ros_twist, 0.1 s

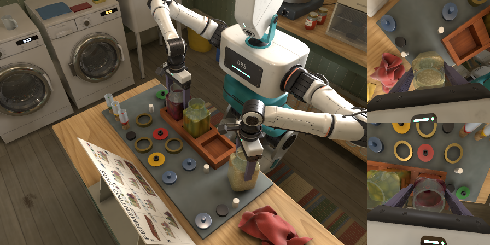R 375 -128 1002, 0 0 -100, 0 -100 0, 104. L 392 278 988, 0 0 -100, -45 -89 0, 90. Base. Camera 887 641 1824, -40 -57 -72, -80 60 -3

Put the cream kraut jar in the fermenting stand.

right_twist: {linear: {x: -0.001, y: 0.000, z: 0.172}, angular: {x: 0.00, y: 0.00, z: 0.00}}
right_gripper: {position: 0.104}
left_twist: {linear: {x: -0.009, y: -0.079, z: 0.172}, angular: {x: -0.01, y: 0.00, z: 0.22}}
left_gripper: {position: 0.080}
cmd_vel: {linear: {x: -0.001, y: 0.003}, angular: {z: 0.01}}
